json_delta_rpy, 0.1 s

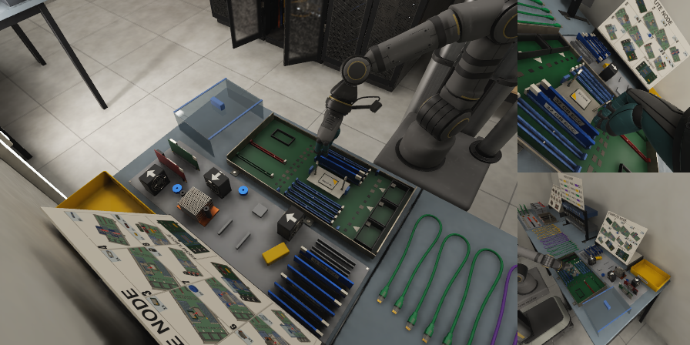R 343 -197 63, 0 0 -100, 100 0 0, 0, tips 12 38 103, 18 42 105, 4 41 104. Base. Camera 824 6 684, -42 -40 -81, -63 78 -5

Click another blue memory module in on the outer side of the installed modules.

{"arm": {"position": {"x": 0.1, "y": 0.4, "z": 11.4}}}
